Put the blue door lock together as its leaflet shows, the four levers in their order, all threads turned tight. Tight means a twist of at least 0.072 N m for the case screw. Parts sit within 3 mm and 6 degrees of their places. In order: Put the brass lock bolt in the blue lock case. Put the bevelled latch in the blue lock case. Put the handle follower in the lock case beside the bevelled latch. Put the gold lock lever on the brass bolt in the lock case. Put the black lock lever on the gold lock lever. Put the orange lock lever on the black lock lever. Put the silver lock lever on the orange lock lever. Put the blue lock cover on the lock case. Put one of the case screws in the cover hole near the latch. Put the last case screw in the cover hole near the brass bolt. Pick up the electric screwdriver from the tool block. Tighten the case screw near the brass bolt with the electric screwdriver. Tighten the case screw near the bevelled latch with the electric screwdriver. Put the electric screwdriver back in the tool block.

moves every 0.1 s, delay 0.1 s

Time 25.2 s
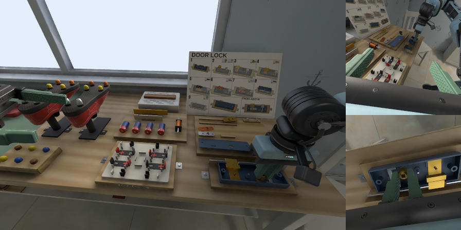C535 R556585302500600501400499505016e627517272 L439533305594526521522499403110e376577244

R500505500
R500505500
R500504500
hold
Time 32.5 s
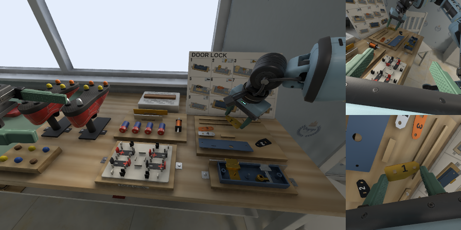C535 R553575351498594533449470581062e612509285 L439532305594526521522499403110e376577244

R493499471504538518500
R493502469499539518500
R493503468494540517500
R494505467490539516500
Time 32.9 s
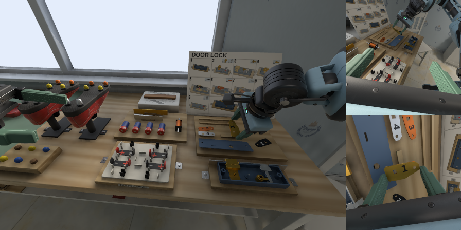C535 R550575339496591541508459591062e618510279 L439533305594526521522499403110e376577244

R494506467487539514500
R494507467485539511500e497499503
R493508467483539509500
R493508467483539507500
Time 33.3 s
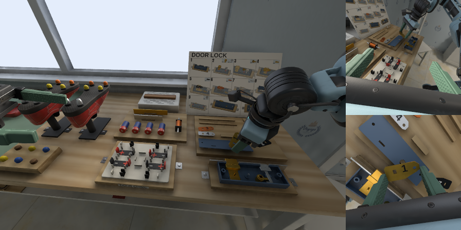C535 R547578325497596526564482575062e618509279 L439533305594526521522499403110e376577244

R494505467485540504500
R494503467488541502500
R494502468491541501500e496495501
R495506474494533501500
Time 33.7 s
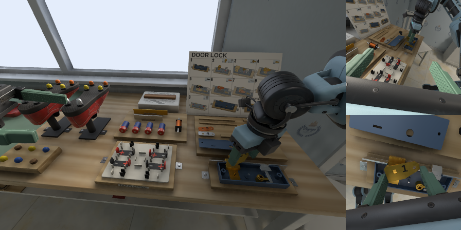C535 R545580310499600506596499527062e615506280 L439533305594526521522499403110e376577244

R497512484497521501500
R498513493499510500500
R499507497500504500500
hold
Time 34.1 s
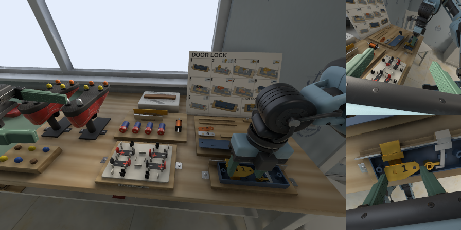C535 R543584303500600501600500493062e614506281 L439533305594526521522499403110e376577244

hold
hold
R501501501
R501503501499500500500
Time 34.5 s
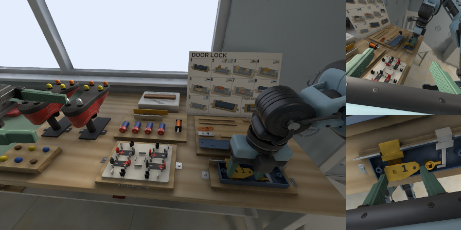C535 R543584302499600501600501492062e614506281 L439533305594526521522499403110e376577244

R501505500
R500506500
R500506500
R500505500
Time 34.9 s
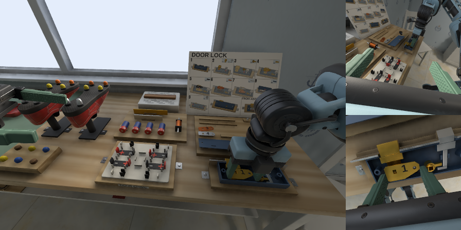C535 R543587303499600500600501492062e614507282 L439533305594526521522499403110e376577244

R500505500
R499505500
R499504500
hold
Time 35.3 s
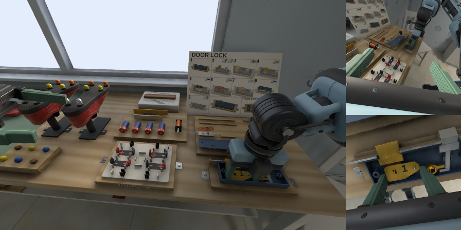C535 R543589302499600500600501492062e614508283 L439533305594526521522499403110e376577244

hold
hold
R500500500500500500510
R500500500500500500503
R500495500
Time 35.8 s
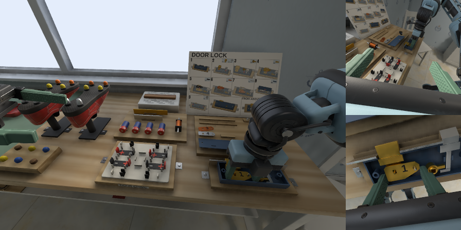C535 R543589302499600500600501492069e614508283 L439533305594526521522499403110e376577244

R501487500
R504478505501499501500
R511474513503497501500
R521479525510493500503
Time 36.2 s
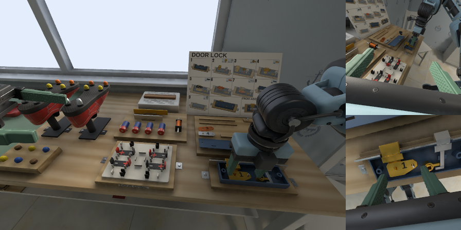C535 R545582304498600501600502493065e615506281 L439533305594526521522499403110e376577244

R532491540521489498500
R538499547522487497503e529526479
R540500546514487495500
R538502540502488494503
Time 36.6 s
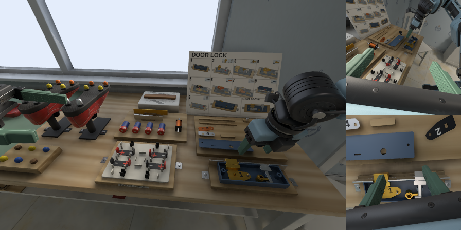C535 R558578321498597526600499510071e625512272 L439533305594526521522499403110e376577244

R532504532489490495500
R528505527482490498503
R527505526482490500500
R523509522486492500500
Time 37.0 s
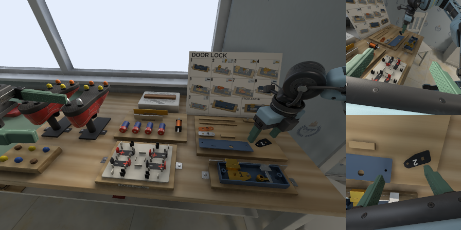C535 R572580335500600509597498526077e625514273 L439533305594526521522499403110e376577244

R515514515493494500500
R507513508
R503507503
R501502500
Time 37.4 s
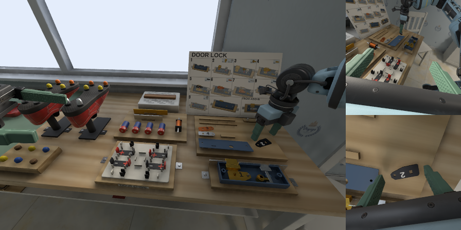C535 R577585340499600500595501533077e621515278 L439533305594526521522499403110e376577244

R500500500500500499500
R500500500
hold
R500501499500500500497
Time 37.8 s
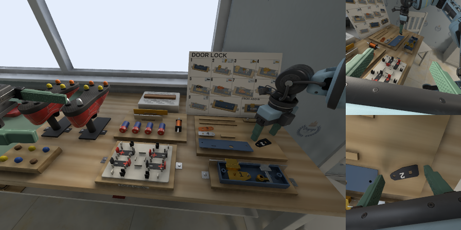C535 R577585340500600500595500533077e621515279 L439533305594526521522499403110e376577244

R500503499
R500505500500500500496
R500505500
R500505500
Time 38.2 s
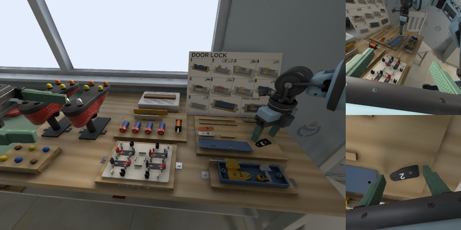C535 R577586340500600500595500533072e621515279 L439533305594526521522499403110e376577244

R500505499
R500505499
R500505500
R500505500500500500497
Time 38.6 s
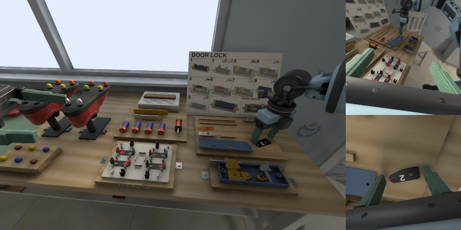C535 R577588340500600500595500533072e621516279 L439533305594526521522499403110e376577244

R500505500
R500505500
R500505500
R500503500
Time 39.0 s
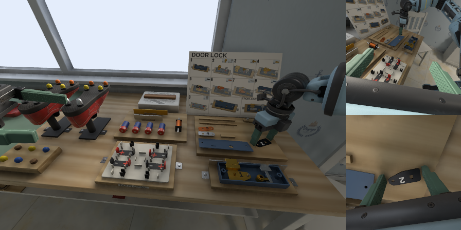C535 R577591340500600500595500533069e621516279 L439533305594526521522499403110e376577244

R500502500
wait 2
R500501500
R500500500500500500460
R500500500500500500460
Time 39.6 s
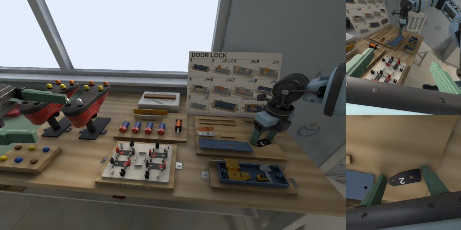C535 R577591340500600500595500533069e621517279 L439533305594526521522499403110e376577244

R500500500500500500460
R500500500500500500490
R500500500500500500490
R500500500500500500490
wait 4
R500489500e502501498
R499478499500498500500
R496470496501491500500
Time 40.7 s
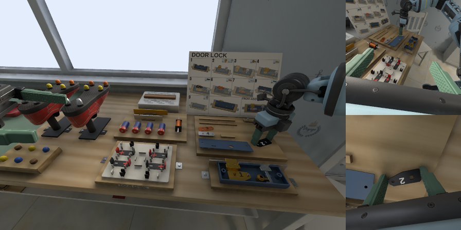C535 R577589340500600500594500533062e622517279 L439533305594526521522499403110e376577244

R492470492502483499500
R488480488504472498500
R484492485507463497500
R482497484511459495500
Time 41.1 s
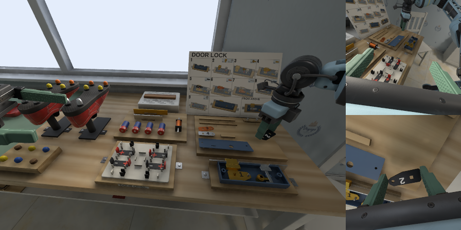C535 R574578337501600504583497555062e623514276 L439532305594526521522499403110e376577244

R482497484513459494500
R482496484513460493500e511508489
R482497484511460492500
R482499482508459490500
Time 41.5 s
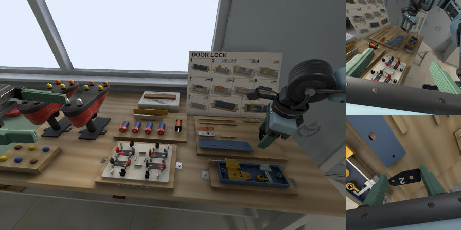C535 R567576330502597523536478591062e627515271 L439532305594526521522499403110e376577244

R481500481505459490500
R480501480499459490500
R481503479494459489500
R481505478491459490500e489492511
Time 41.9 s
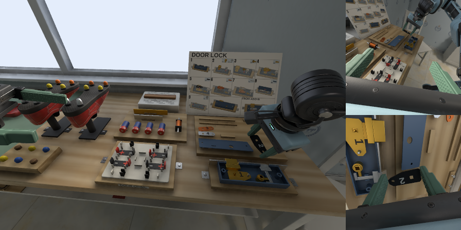C535 R559576322499595530474471592062e627515270 L439533305594526521522499403110e376577244

R481507477488459492500e488493513
R482507477486460493500e485492515
R483506477487460494500e482493516
R483505478489459495500e484494515
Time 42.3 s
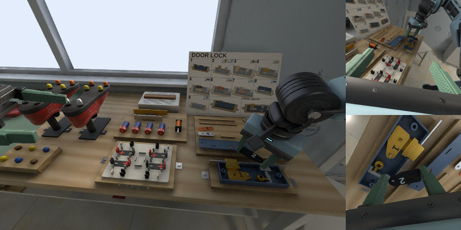C535 R551579312498599513423490563062e622511276 L439533305594526521522499403110e376577244

R483504480492461497500e484495514
R488509485495472499500
R494514492498484500500
R498511497500493500500
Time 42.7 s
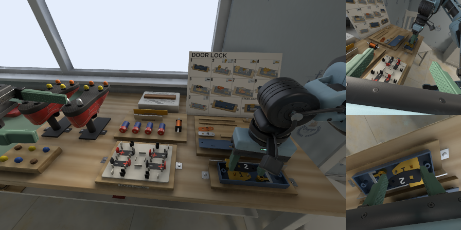C535 R544582303500600501401500515062e616509281 L439533305594526521522499403110e376577244

R499504499
R500500500500500500500
R500499500
R500500500
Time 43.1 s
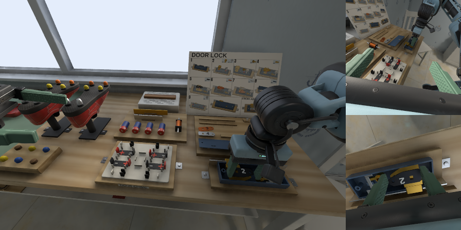C535 R543585303500600500400500509062e615510282 L439533305594526521522499403110e376577244

R500502500
R500505501501499501500
R500506501
R500506500
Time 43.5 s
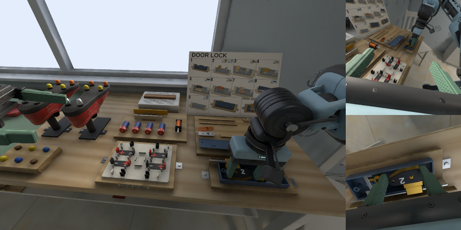C535 R543586303499600501400499508062e615510282 L439533305594526521522499403110e376577244

R500505500
R499505500
hold
hold
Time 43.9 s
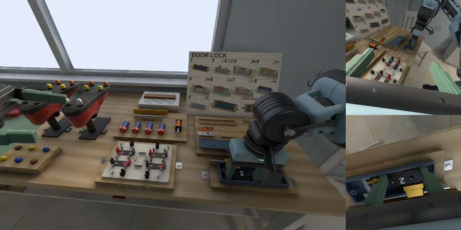C535 R543588303499600501400499508062e615511283 L439533305594526521522499403110e376577244

hold
R500500500500500500510
R500500500500500500503
R500496500
R500488500
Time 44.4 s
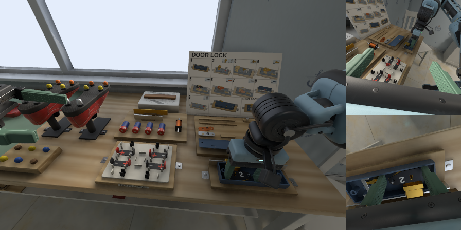C535 R543588303500600501400499508065e615511283 L439533305594526521522499403110e376577244

R498480506501500501500
R495475516503499501500
R492479531509497501500
R488489547519495503503e494497504
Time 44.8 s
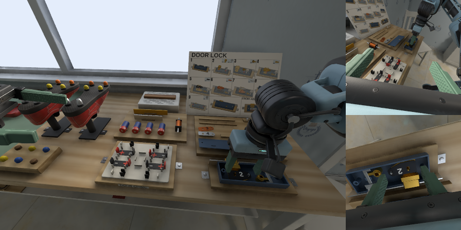C535 R542581306499600503400498508065e615508282 L439533305594526521522499403110e376577244

R486497556523495504504e493502508
R486500557519495503500e489503512
R487502552510495501503
R489504543497495498500
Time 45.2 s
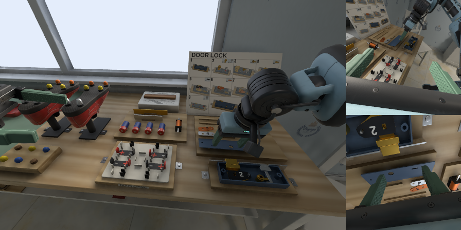C535 R537578328493595529400493499069e611508285 L439533305594526521522499403110e376577244

R491505535488496496500
R492505530484497495500
R492505529483497495504
R491505530485496496500e463516524
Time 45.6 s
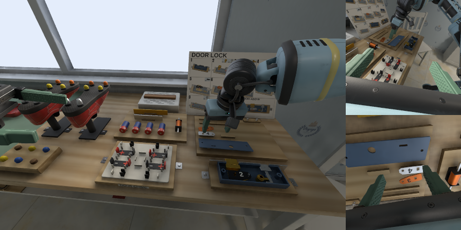C535 R533580344496599516400497494072e598508294 L439533305594526521522499403110e376577244

R492508526489497498500e471523521
R496514517495498499500e484520513
R499513508e495513506
Re500506502
